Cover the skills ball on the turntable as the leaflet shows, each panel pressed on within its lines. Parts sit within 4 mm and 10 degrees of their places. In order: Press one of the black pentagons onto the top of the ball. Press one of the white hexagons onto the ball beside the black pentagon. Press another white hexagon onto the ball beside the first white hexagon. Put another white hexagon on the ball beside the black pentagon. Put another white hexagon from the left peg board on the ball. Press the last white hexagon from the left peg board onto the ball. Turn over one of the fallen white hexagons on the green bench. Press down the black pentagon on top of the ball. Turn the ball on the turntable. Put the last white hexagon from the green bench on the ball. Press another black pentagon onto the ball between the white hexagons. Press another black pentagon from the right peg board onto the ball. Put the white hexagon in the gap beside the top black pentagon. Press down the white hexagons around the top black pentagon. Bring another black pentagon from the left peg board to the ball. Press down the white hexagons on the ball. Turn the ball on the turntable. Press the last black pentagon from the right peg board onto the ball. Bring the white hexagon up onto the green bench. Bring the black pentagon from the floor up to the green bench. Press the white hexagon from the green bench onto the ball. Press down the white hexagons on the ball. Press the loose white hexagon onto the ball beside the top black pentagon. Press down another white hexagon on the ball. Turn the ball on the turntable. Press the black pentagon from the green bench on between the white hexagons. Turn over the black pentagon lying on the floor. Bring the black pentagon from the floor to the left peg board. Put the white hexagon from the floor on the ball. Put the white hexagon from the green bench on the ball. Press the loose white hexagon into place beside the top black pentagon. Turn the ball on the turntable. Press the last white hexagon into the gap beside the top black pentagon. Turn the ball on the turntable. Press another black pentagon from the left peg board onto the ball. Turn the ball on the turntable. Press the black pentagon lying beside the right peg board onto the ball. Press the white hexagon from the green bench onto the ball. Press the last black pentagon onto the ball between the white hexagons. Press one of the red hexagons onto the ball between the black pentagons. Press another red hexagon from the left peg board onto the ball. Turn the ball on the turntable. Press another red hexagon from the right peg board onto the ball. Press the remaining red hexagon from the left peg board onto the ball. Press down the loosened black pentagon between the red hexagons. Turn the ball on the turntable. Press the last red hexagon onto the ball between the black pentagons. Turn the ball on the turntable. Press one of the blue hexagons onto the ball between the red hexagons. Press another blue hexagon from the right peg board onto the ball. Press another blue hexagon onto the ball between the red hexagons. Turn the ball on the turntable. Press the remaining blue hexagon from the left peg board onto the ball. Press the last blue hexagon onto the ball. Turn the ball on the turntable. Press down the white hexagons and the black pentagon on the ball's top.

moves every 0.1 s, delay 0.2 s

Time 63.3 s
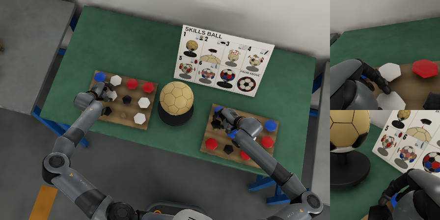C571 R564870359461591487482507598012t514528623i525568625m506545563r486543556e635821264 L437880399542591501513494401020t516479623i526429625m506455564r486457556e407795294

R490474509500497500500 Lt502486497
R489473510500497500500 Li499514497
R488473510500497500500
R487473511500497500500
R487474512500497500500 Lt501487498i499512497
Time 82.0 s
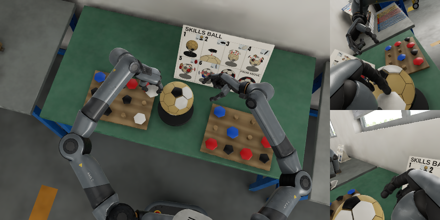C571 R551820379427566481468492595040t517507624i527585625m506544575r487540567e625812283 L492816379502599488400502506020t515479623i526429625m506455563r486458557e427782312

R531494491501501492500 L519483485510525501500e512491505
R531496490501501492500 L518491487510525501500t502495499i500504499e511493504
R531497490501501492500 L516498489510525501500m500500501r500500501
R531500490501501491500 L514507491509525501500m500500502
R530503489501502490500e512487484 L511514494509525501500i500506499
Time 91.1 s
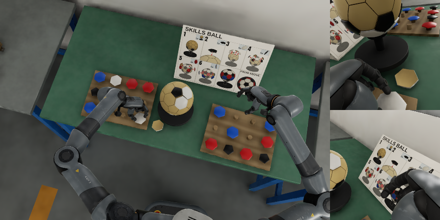C571 R585825367459591489475500597040t517507624i527585625m506544575r487540567e640802265 L474878370515591461411495454020t516479623i526429625m506456565r487459558e415803302

L507460499505511500500i500505499
L511453498508517500500t501495499m500500502r500500501e501481503
L515448497509521500500t501494499r500500501e504480505
L519445496510524500500t501492499i499507498e507482508
L522447496511526500500t501490499i499509498m500500499
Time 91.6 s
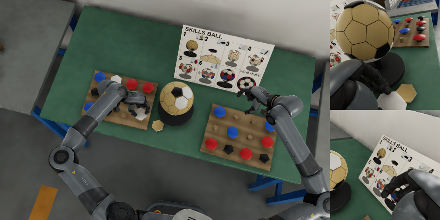C571 R585825367459591489475500597040t517507624i527585625m506544575r487540567e640802265 L477860369509594467405498468020t516479623i526429625m506455564r486458557e413795301

L524450496511526500500t501488498i499511497r500500499
L525454496511525500500t502486497i499513496
L526457497511525500500t502488498i499511498m500500499
L526463497511525500500t502493499i500506499r500499499
L526468497511525500500t502495499i500505499r500500501e521488514
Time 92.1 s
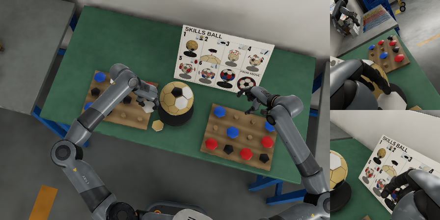C571 R585825367459591489475500597040t517507624i527585625m506544575r487540567e640801265 L488832368498599487401500515020t515479624i526429625m506455564r487458557e419787306

L524475498511526500500i500504499m500500501e522490514
L522481499511525500500m500500502r500501502e520493511
L520490500511525500500i500505499m500501503e519496510
L517497501511525500500t501494499i500506499m500500502e517499509
L513504502510523500500t501493499i500507498m500500499e512502506
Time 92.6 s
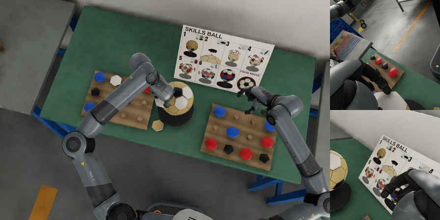C571 R585825367459591489475500597040t517507624i527585625m506544575r487540567e640801265 L502816367498599510420492559020t516479623i526429625m506455565r487458558e430782314

L508510503509520500500r500500499e508503504
L505515503507516500500
L502516503505512500500r500499499
L500516503503507500500t501492499i499508499m500500499r500499499
L500513503502503500500
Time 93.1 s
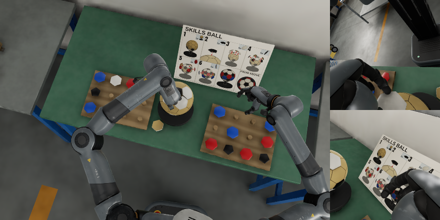C571 R585825367459591489475500597040t517507624i527585625m506544575r487540567e640802265 L508819369506596527449479584020t516479623i526429625m506455565r487458558e436783317

L500507501
hold
Lt501494499i499506499
Li500505499
L499501500t501496499i500504499m500500501r500501501
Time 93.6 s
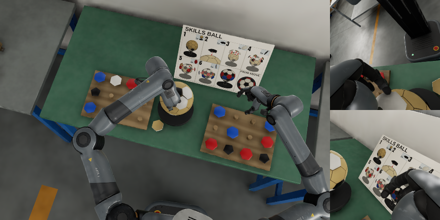C571 R585825367459591489475500597040t517507624i527585625m506544575r487540567e640802265 L509824370508595530455477586020t516479624i526429625m506456564r486457557e436786317

L498505501501499499500m500500502r500501502
L497509501501499498500i500503499m500500503r500501503
L496510501500499498500i500504499
L497509502500498498500t501494499i500506499r500500501
L500507502t501493499i499507498m500500499r500500499
L502505501t501492499m500500498r500499498
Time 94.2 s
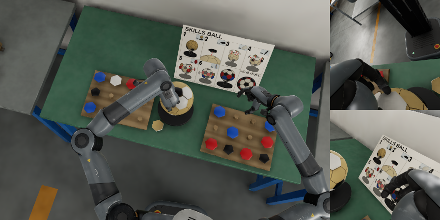C571 R585825367459591489475500597040t517507624i527585625m506544575r487540567e640802265 L508827371509595531454477586020t516479623i526429625m506456567r487458560e434788316

L502503501i499508498m500500497r500499498
L501502501r500499498
L501502501
L501502501
Lt501490498i499509498
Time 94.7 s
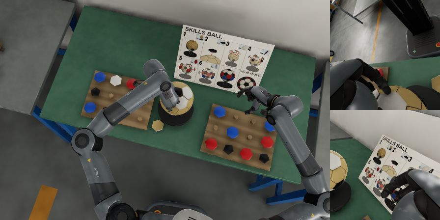C571 R585825367459591489475500597040t517507624i527585625m506544575r487540567e640802265 L508830372510595531452477585020t516479623i526429625m506455564r486457558e434789316

Lt502488498i499511498
Lt502486497i499513497
L501502501t502484497i499515496
L500500501t502483496i499516495
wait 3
L500500500
hold
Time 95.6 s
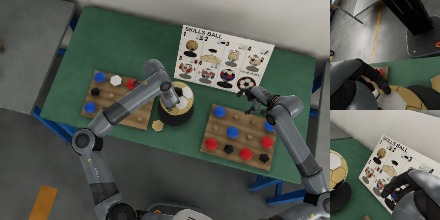C571 R585825367459591489475500597040t517507624i527585625m506544575r487540567e640802265 L508830372510595531452477585020t516479623i526429625m506456564r486457557e434789317

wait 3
Lt502485497i499514496m500500501
L501501500t501492499i499507499m500501505r500502504
Lt501499500i500501500m500500506r500501505
L501502501t501501500i500498500m500500506r500503507
Lt501501500i500497500m500500506r500501507
L501502501t501501500m500500505
Lt500501500
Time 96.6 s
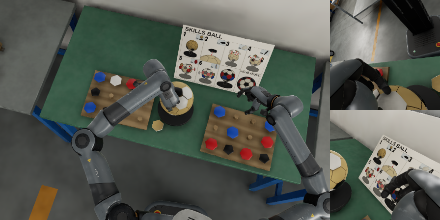C571 R585825367459591489475500597040t517507624i527585625m506544575r487540567e640802265 L508830372510595531452477585020t517479623i526429625m506456570r487460563e435789317

Li500497501
Lt500501501m500500501
L501501500i500497501
L500500500t500501500i500496500
Lt500504500i500493500
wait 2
Lt500501500i500501500
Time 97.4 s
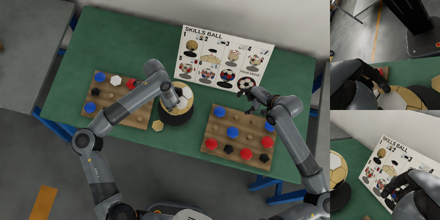C571 R585825367459591489475500597040t517507624i527585625m506544575r487540567e640802265 L508830372510595531452477585024t517481624i526425625m506456575r487460567e435789317

Lt500499500i500503500
L499499499
L499498499
L498497499
L497494497
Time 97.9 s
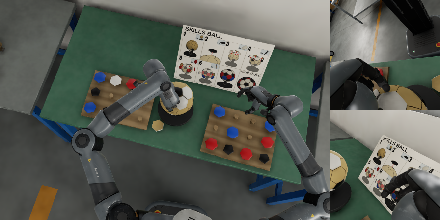C571 R585825367459591489475500597040t517507624i527585625m506544575r487540567e640802265 L508830372510595531452477585027t517483624i526424625m506456575r487460567e434789316

L495491495
L492488492500499500500
L488484489499497500500
L484486484497493499500t500506500i501494500
L480494479494487498500t500510500i501491500
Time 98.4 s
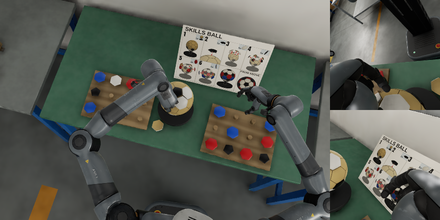C571 R586825367459591489475500597040t517507624i527585625m506544575r487540567e640802265 L506826370510594531452477585026t517483624i526424625m506456575r487460567e431788315

L482513478493482498500
L488534480492481497500e473507479
L494548485492483497500i500498500e480510483
L498553490493485498500
L501555494494486498500
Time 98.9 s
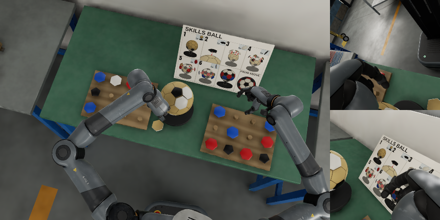C571 R585824367459591489475500597040t517507624i527585625m506544575r487540567e640801265 L497830359506597524431487571040t517492624i527416625m506456575r487460567e418788306

L502555496495487498500
L502551497496489498500
L501545499497490499500
L502537501497492499500e502513500
L502531501498494499500e503510501
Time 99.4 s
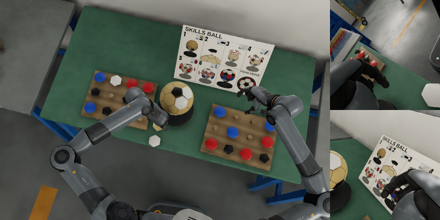C571 R585825367459591489475500597040t517507624i527585625m506544575r487540567e640802265 L497859355504599513414497552041t517493624i527415625m506456575r487460567e414798302

L501523502499496499500
L501515501
L500508500
L500503500
hold
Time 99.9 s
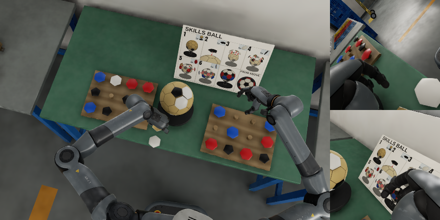C571 R585825367459591489475500597040t517507624i527585625m506544575r487540567e640802265 L498874356504599510410500543041t517493624i527415625m506456575r487460567e416805303

hold
Lt500501500
L499499498500499500500t500496500i499506500
L498499496499498501500t500490500i499511500
L496500494495496502500
L495502493492493502500t500492500i500505500
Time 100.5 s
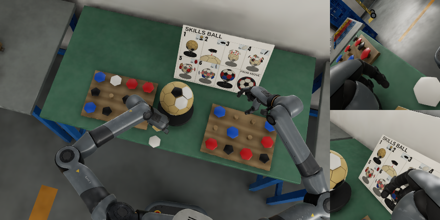C571 R585825367459591489475500597040t517507624i527585625m506544575r487540567e640802265 L498875356504599510409500542040t517493624i527416625m506456575r487460567e416805302

L494503492488489503500t500501500i500503500
L494504491484486504500t500496499i499509498m500500498r500500498
L495506492482484504500t500500499i500501500m500500499r500501500
L495509493481482505500t500497500i500502500r500501500
L496510495482483505500i501495501m500500501r500500501
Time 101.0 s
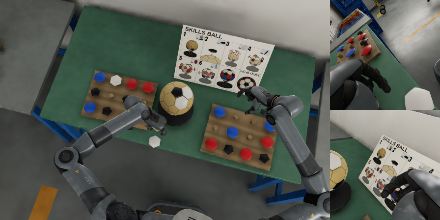C571 R585825367459591489475500597040t517507624i527585625m506544575r487540567e640802265 L495876351499600492404501527025t517484624i526428625m506456575r487460567e415805302

L496510496483485504500t500499500e505503504
L497508497487488503500
L498506499492492502500
L499503499496496501500
hold
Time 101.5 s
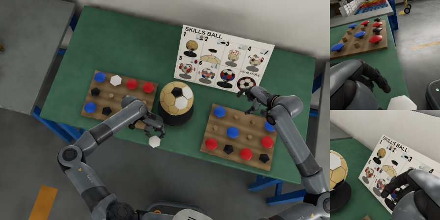C571 R585825367459591489475500597040t517507624i527585625m506544575r487540567e640802265 L493881347498592460400497498024t517481623i526426625m506456575r487460567e417807304

hold
L500500500
L500500499
L500502495501500500500
L500505491502500501500
L500506490
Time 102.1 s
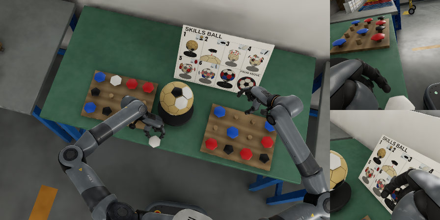C571 R585825367459591489475500597040t517507624i527585625m506544575r487540567e640802265 L493882347498590457400496495024t517481623i526426625m506456575r487460567e418807304

L500506492501501501500
L500506496
L500505499500500500500
L500503500
hold
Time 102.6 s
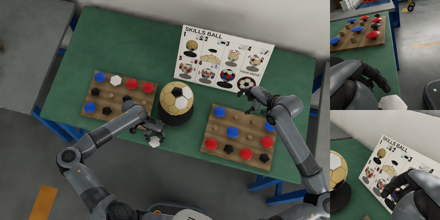C571 R585825367459591489475500597040t517507624i527585625m506544575r487540567e640802265 L493885343497591459400494495024t517481623i526426625m506456575r487460567e416807302

hold
hold
L500501500
L500502500
L500502500
L500502500
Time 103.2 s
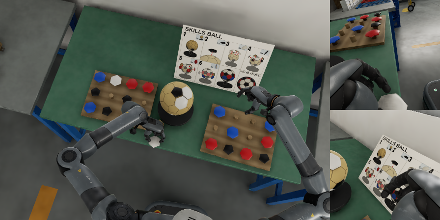C571 R585825367459591489475500597040t517507624i527585625m506544575r487540567e640802265 L493886343497591459400494495024t517481623i526426625m506456575r487460567e416808302

hold
L500502500
hold
L499502500
L499502500
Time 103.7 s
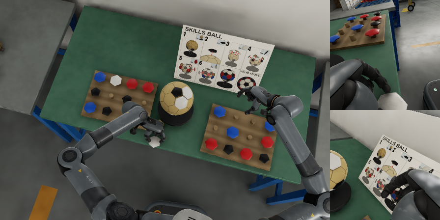C571 R585825367459591489475500597040t517507624i527585625m506544575r487540567e640802265 L493887343497591459400494495024t517481623i526426625m506456575r487460567e416809302

L500502499
L500500500
hold
hold
Lt499501501
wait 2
L500501499
L500503499t500496500i500503500
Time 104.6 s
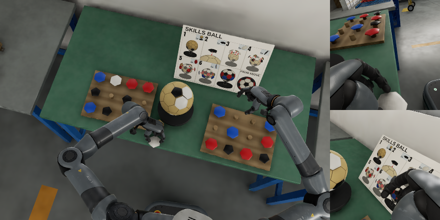C571 R585825367459591489475500597040t517507624i527585625m506544575r487540567e640802265 L493887343497591459400494495024t517482624i526426625m506456575r487460567e416809302

Lt500496499
Lt500490498i499509498m500500498r500500498
Lt501483496i499515496m500500497r500500497
Lt501480495i498518495
L500502500m500500497r500500497
Lm500500497r500500497
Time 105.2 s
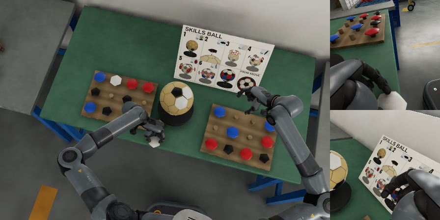C571 R585825367459591489475500597040t517507624i527585625m506544575r487540567e640802265 L492887343497591459400494495020t517479623i526429625m506456573r487460565e416809302

Lm500500497r500500497
Lm500500497r500500497
hold
L500500500m500500497r500499497
L500498500
L501495500t502481496m500500497r500499498
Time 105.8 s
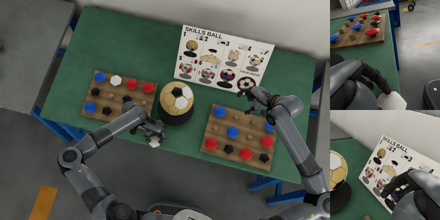C571 R585825367459591489475500597040t517507624i527585625m506544575r487540567e640802265 L492887343497591459400494495020t516479623i526429625m506456568r487460560e416809302

L500492500t502487498i499511498m500500497r500499498
L500490500t502492499i499506499m500499498
L501487500t502493499r500499499
L501484500501501500500t502495499i499506499r500499500
L501481501501502499500i500505499m500500501r500500501
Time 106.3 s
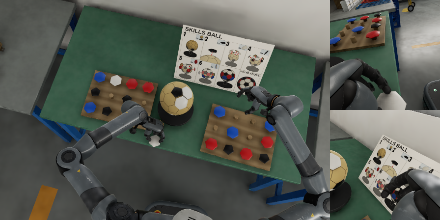C571 R585825367459591489475500597040t517507624i527585625m506544575r487540567e640802265 L492884343497591459400494495019t515478623i526428625m506455564r487458557e416808302

L501478501502503499500t502496499i500504499m500501502r500500502
L502475501502505500500m500501503r500501502
L503472502503507499500i500505499
L503470503504508499500t501493499i500507499m500500501e500487502
L504470503505508499500t501492499m500499499r500499499e501486503
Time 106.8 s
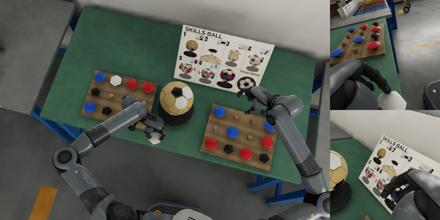C571 R585825367459591489475500597040t517507624i527585625m506544575r487540567e640802265 L493872344495593462400495501020t517478623i526428625m506456566r487458558e414803301

L505470503505509499500m500499498e503489504
L505471504505509499500e503490504
L505471505505509499500t501493499m500500498r500500499
L505471505504509499500t501494499m500500499
L506470506504510498500t501495499i500506498
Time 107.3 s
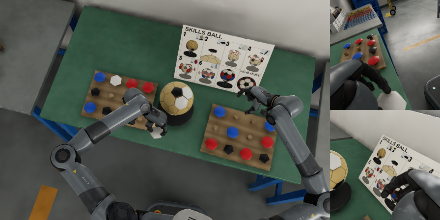C571 R585825367459591489475500597040t517507624i527585625m506544575r487540567e640801265 L495856346492596473402497517020t516478623i526428625m506455565r486457558e415797303

L506471506505510498500m500500501r500500501
L506471506506510499500i500505499
L506471507506510499500t501493499i499506499
L507472508505510499500t501492499i499507499
L508472509505511499500m500500499r500500499e513489510
